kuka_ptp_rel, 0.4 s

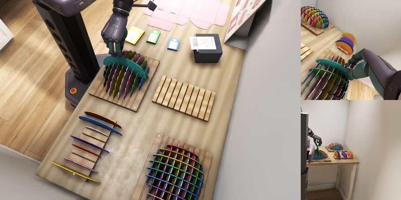R joints -37 33 -36 128 120 -33 -43, 413 -115 165, 4 -17 -98, 22 -96 17, 3, tips 14 37 124, 23 54 124, 5 55 124, -10 42 57, -22 41 51. Torso joints 742. Base. Camera 778 -460 754, -23 38 -90, 82 57 3

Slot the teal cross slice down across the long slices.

PTP_REL {A1 -0.01, A2 0.11, A3 -0.03, A4 -0.03, A5 0.00, A6 0.07, A7 0.04}
GRIP(0.0)
SET_thumb({thumb_x 1.0, thumb_y 5.4, thumb_z 0.0})
SET_index({index_x 0.1, index_y -3.9, index_z 0.5})
SET_middle({middle_x 1.0, middle_y -3.5, middle_z 1.0})
SET_ring({ring_x 0.1, ring_y -2.5, ring_z 8.1})
SET_little({little_x 0.3, little_y -1.4, little_z 8.4})
